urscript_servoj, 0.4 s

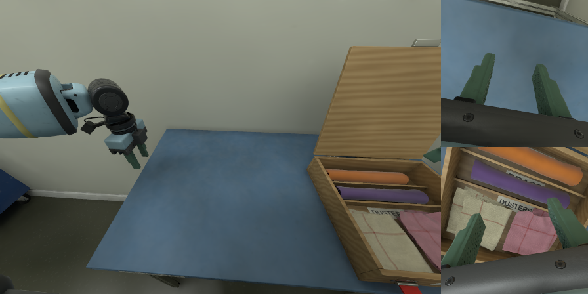R joints 140 75 -83 106 -85 102 -3, 472 -436 247, 25 -1 -97, 55 -82 15, 73. L joints 139 52 -111 102 101 -83 -44, 515 296 98, -1 0 -100, 100 0 -1, 44. Torso joints 380. Base. Head 5 42. Camera 207 7 449, 74 6 -67, 9 -100 0
servoj([2.4481, 1.3087, -1.4564, 1.8485, -1.4855, 1.7881, -0.0587]) # right
rq_move(87) # right
servoj([2.4240, 0.9117, -1.9323, 1.7733, 1.7686, -1.4562, -0.7598]) # left
rq_move(152) # left
set_torso([0.380])
set_base([0.000, 0.000, 0.0000])
set_head([0.0860, 0.7320])

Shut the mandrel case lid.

servoj([2.4838, 1.2367, -1.3790, 1.7203, -1.5596, 1.7995, -0.3917]) # right
rq_move(82) # right
servoj([2.4248, 0.9123, -1.9317, 1.7737, 1.7689, -1.4570, -0.7598]) # left
set_head([0.0843, 0.7316])
